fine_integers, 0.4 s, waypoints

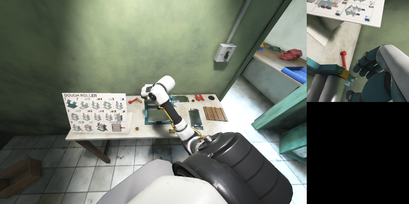R 476 -296 240, 34 -35 -88, 70 71 -1, 36, tips 15 21 125, 21 72 125, 4 72 125, -12 73 122, -27 75 109. Base. Head -34 47. Camera 57 -49 720, 56 -38 -73, -56 -83 0
47569,-29638,24000,10041,24691,-2769,3592,1503,2119,12460,2099,7201,12542,414,7221,12505,-1221,7315,12194,-2713,7500,10913,0,0,0,-5941,8201

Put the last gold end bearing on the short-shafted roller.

39395,-31398,20749,16546,23022,-3849,3592,1516,2096,12460,2097,7211,12540,416,7231,12502,-1217,7328,12190,-2718,7520,10913,-9,-1,0,-5915,8191
